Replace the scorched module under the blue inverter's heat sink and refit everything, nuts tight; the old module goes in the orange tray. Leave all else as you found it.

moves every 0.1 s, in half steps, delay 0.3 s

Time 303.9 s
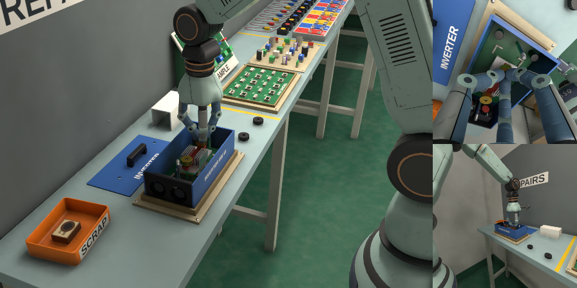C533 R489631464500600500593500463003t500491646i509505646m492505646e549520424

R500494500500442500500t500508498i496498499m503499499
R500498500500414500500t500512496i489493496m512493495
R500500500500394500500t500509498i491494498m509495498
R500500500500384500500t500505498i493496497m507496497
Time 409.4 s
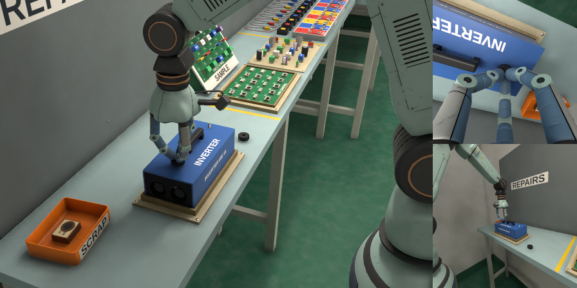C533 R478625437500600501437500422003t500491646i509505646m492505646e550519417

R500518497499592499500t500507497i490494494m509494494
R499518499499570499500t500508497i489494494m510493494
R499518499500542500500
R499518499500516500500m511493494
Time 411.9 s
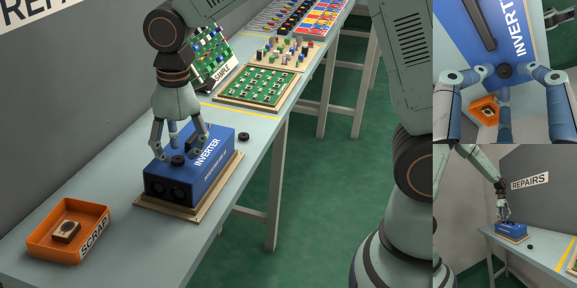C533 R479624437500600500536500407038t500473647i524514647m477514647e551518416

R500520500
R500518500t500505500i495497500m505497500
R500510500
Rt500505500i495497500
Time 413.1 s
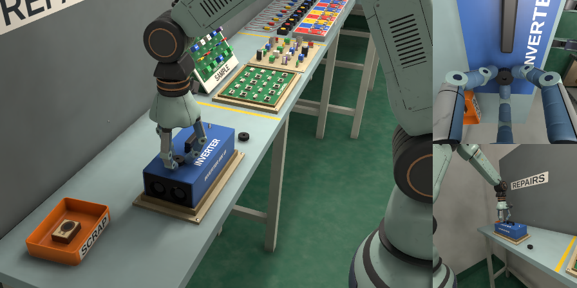C533 R479628437500600500564500423022t500480646i516509646m483510646e549519417

R500498500500512500500
R500498500500526500500
R501498501500538500500
R501498501500546500500m522485485
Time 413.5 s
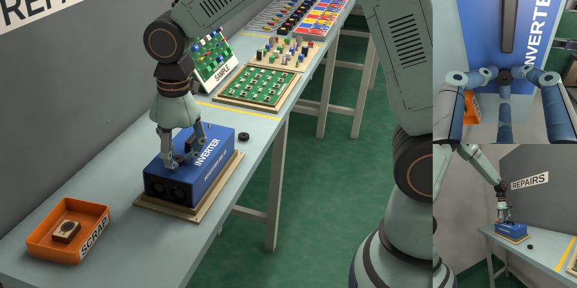C533 R479629437500600500563500423021t500481645i516509645m484509646e549519417

R501498501500548500500
R500498500500550500500
R500498500501550499500
R500498500501550499500i475489485m521484485
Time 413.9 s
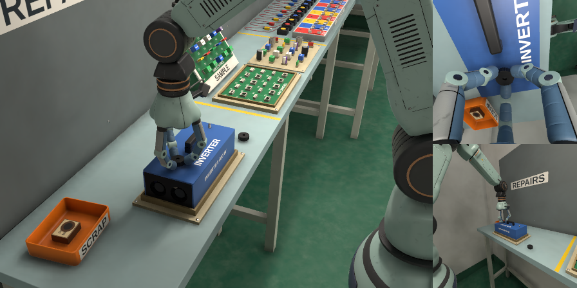C533 R479629437500600500538500407021t500481645i517508645m485510645e549519417

R501498501500550500500
R501498501500550500500
R500498500500550500500
R500498500500550500500
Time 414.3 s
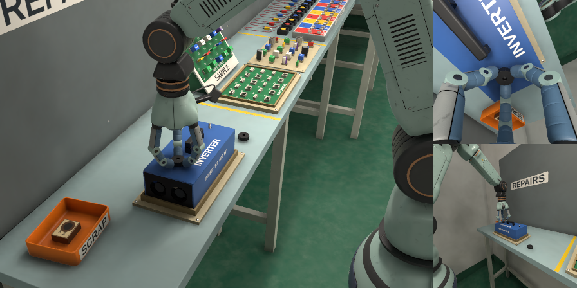C533 R479629437500600500501500400021t500481645i517508645m485510645e549519417

R501498501500550500500m521483485
R501498501500550500500
R500498500500550500500
R500498500500550500500
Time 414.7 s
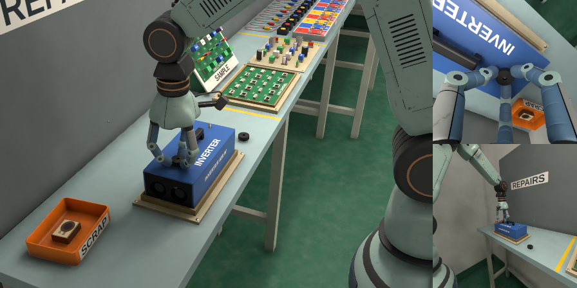C533 R479629437500600500464500407021t500481645i517508645m485511645e549519417

R500498500501550499500i473491485m519481485
R503498500501548499500
R501498499500538500500i472493484m518479485
R501498499500526500500
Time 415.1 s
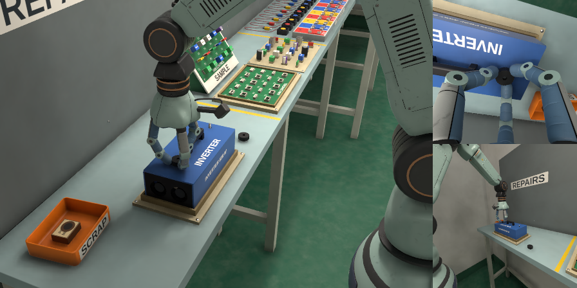C533 R479629437500600500432500426021t500481645i518506645m487512645e549519417

R500498500500518500500
R500498500500518500500i472494484m517478484
R503498500500518500500
R503498500500518500500i471495484m516477484
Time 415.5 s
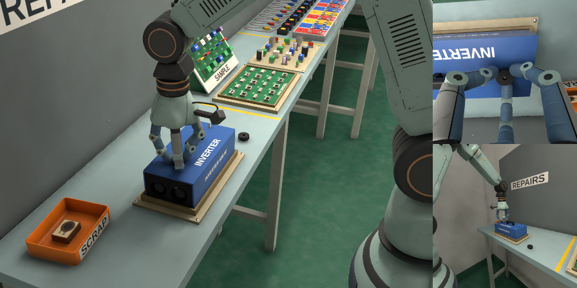C533 R479629437500600500416500445021t500481645i518506645m487512645e549519417

R501498499500518500500
R500500500500494500500
Rt501519490i471496484m516475484
hold
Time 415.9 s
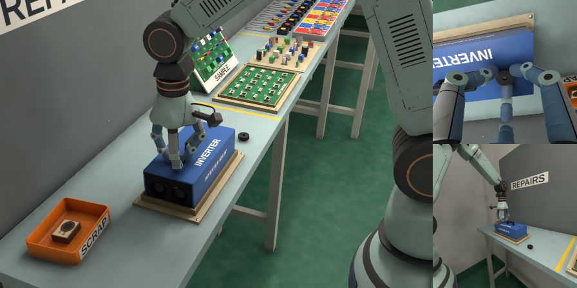C533 R479629437500600500410500456021t500481645i518506645m486512645e549519417

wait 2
Rt500512495i482497492m513488492
Rt500502499i497499499m502497499
Rt500498500i501501500m499501500
Rt500496500i503502500m497501500
R500500500500502500500t500495500i503503500m496501500
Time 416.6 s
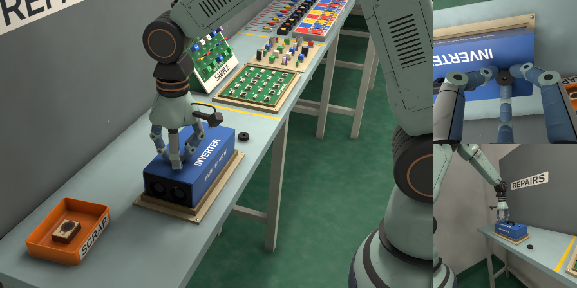C533 R479629437500600500413500451021t500481645i517507645m485511645e549519417

hold
Rt500499500i502502500m497501500
Rt500499500i502503500m497500500
Rt500498501m496500501
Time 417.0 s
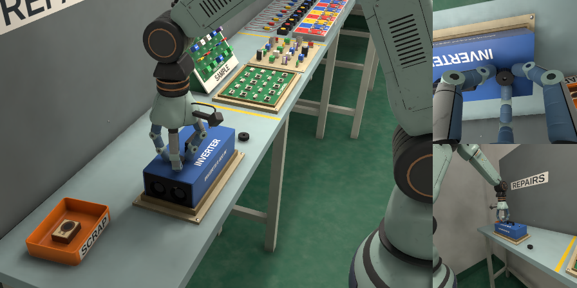C533 R479629437500600500412500452030t500476646i520509646m482513646e549519417

R500496500i502503501
R500488500
R500474500
R506462508500504500500m499500500
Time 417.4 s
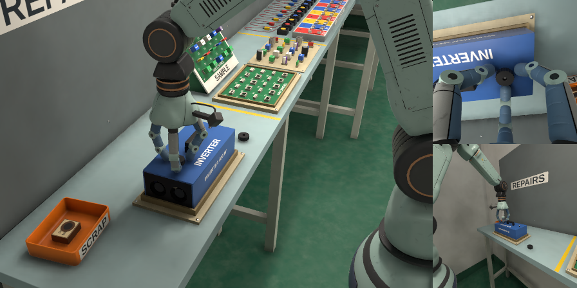C533 R479629437500600500412500452035t500474646i522512646m479513646e549519417

R518454527500516500500
R531456549500528500500
R543474569500538500500
R552492579500544500500
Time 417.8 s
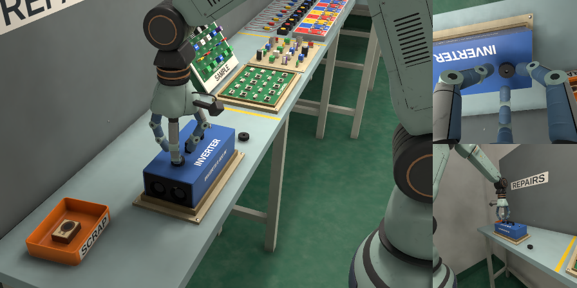C533 R480622439500600500411500455037t500474647i523513647m477514647e551518417

R554502584501546499500
R554502584501546499500
R554500584501546499500
R554500584501548499500
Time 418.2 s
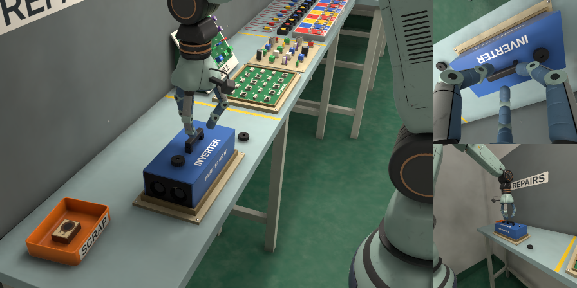C533 R490617454499600499401499483038t500474647i523513647m477514647e557516417

R554500584501546499500
R554504584501546499500
R552510582501546499500
R548524575501542499500
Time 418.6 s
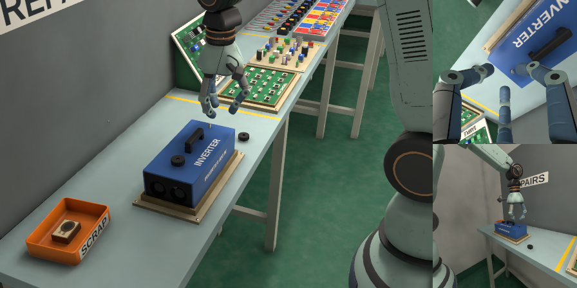C533 R501617472500600499402500518038t500474647i523513647m477513647e558516420

R537552558501532499500
R523576537503520500500
R511584515
R503574503
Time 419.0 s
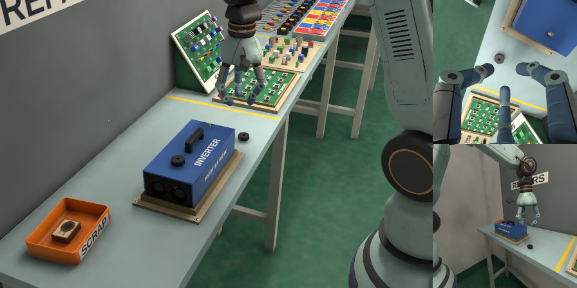C533 R512621489500600499413500549038t500474647i523513647m477514647e557518426

R500554497500500500500
R499532499
R500514500
hold
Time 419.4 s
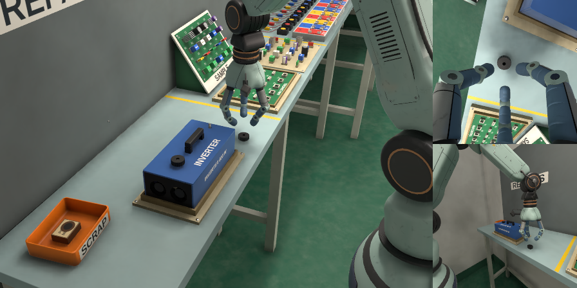C533 R514638493500600500416500554038t500474647i523513647m477514647e552522434

hold
hold
R501516501
R504532501
R503534503
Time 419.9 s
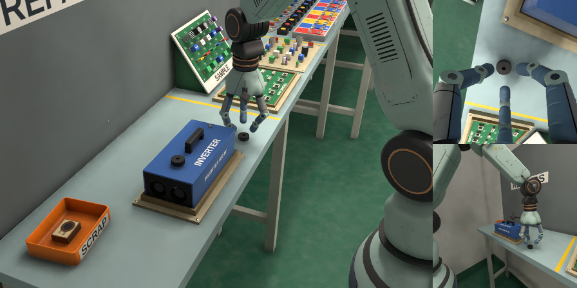C533 R514641493500600500416500554038t500474647i523513647m477514647e551524436

R501528501
R500516500
hold
hold
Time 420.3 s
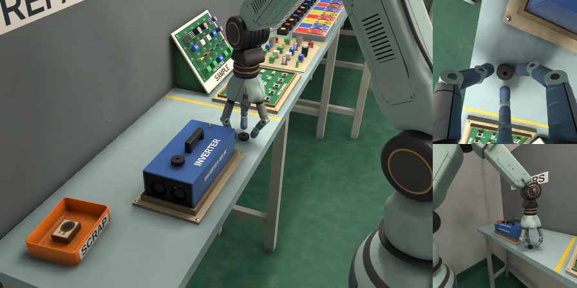C533 R515646493500600500416500554038t500474647i523513647m477514647e549525439

Rt500506500i494497500m505497500
Rt500503499i498499499m502499499
Rt500505498i493496497m507496497
Rt500505500i495498500m504497500
Rt500503501i497499501m503498501
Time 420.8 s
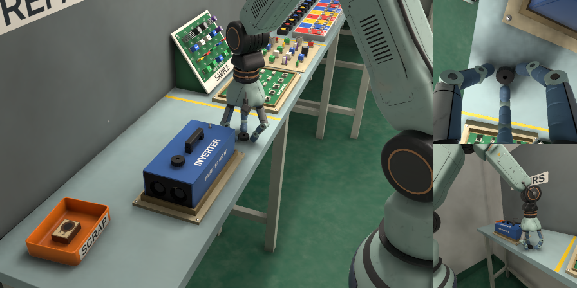C533 R515648493500600500416500554036t500475647i523513647m477513647e548526440

R500502500t500497501i503502501m499501501
R500502500t500501499i497498498m503498498
Rt500506497i491494495m508495495
Rt500511496i487492494m512493494
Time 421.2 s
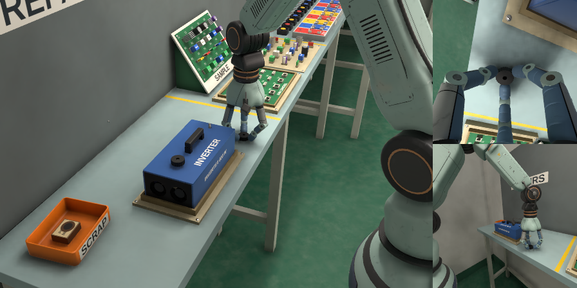C533 R515648493500600500416500554025t500480646i518511646m482510646e548526440

R500494500t500508497i491495496m509495496
R500490500
R500492500m508496497
R500496500
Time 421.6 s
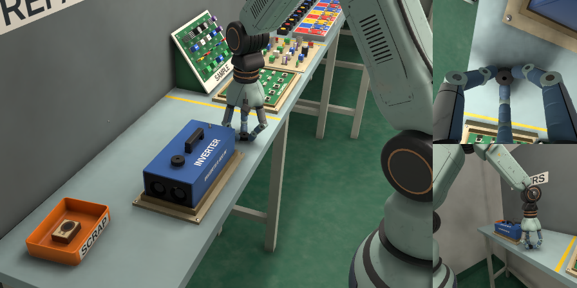C533 R515648493500600500416500554023t500480646i517509645m484509645e548526440

hold
hold
R500480500
R500458500
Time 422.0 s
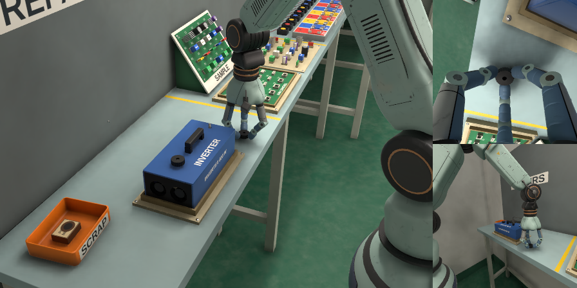C533 R515647493500600500416500554023t500480646i516510645m484509645e549526439

R500430500
R497410500
R490400491t500508497i491495496m509495496
R475406477t500509496i489494495m511494495
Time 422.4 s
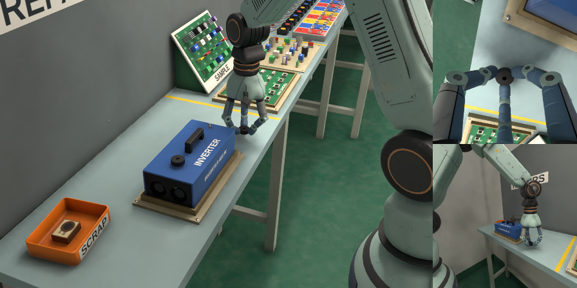C533 R515642493500600500416500554023t500480646i516510645m484509645e550524437

R451436456t500510496i488493494m512493494
R433466440
R424486434
R429498438500500500500
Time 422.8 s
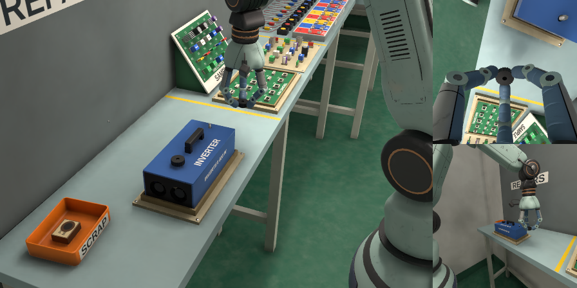C533 R512622491500600500416500554022t500480646i516510645m484509645e556519428

R451510456
R472516475
R488510489
R497504497
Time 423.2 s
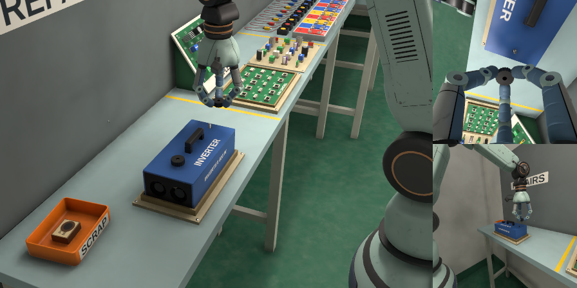C533 R497617477500600500416500554022t500481646i516510645m484509645e555518424

hold
hold
hold
R500504500
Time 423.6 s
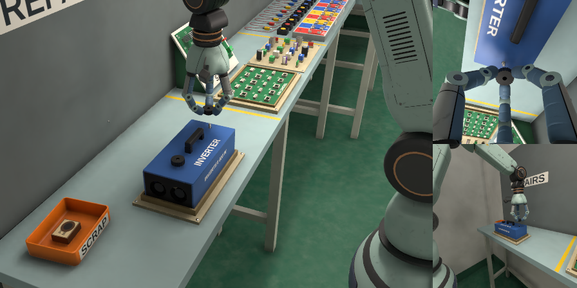C533 R494620474500600500416500554022t500481646i516510645m484509645e553519424

R501508499
R501510499
R501510499
R500510500
R500510500
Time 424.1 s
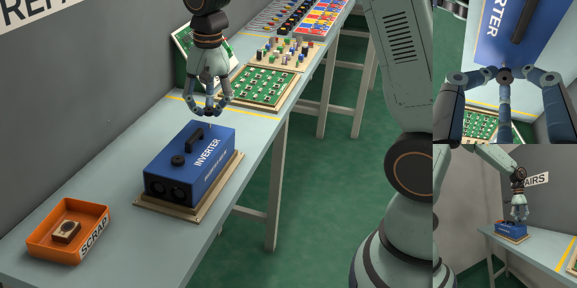C533 R494620474500600500416500554022t500481646i516510645m484509645e553519424

R501510499
R501510499
R501510499
R500510500
